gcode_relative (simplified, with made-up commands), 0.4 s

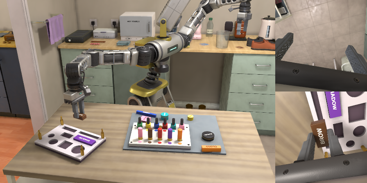R 63 -718 125, 0 1 -100, 13 -99 -1, 27. L 381 398 326, 0 0 -100, 0 100 0, 110. Base. Camera 964 -1427 738, -57 71 -42, 79 61 -2

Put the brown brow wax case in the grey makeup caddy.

T1 G91 G1 X-37.4 Y-46.3 Z-50.7 A-0.2 B0.1 C0.4 S22.7
